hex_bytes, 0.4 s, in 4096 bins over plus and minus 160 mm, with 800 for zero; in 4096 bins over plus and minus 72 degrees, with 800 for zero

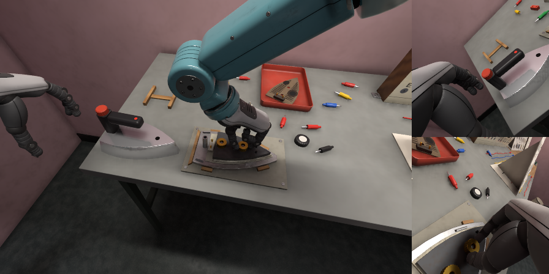R 87 356 270, 0 100 0, 100 0 -2, 9, tips 12 30 124, 15 64 125, 6 45 62. L -279 267 240, 0 100 0, -19 0 -98, 84, tips 15 3 124, 24 -96 125, 7 -97 125. Base. Camera 1205, 0 77 63, 100 0 0

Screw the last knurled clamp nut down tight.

8087FB7448007FD73DC5A80875E8027FD8988028007F8839800800800800800800206800800800800800800800800800800800800
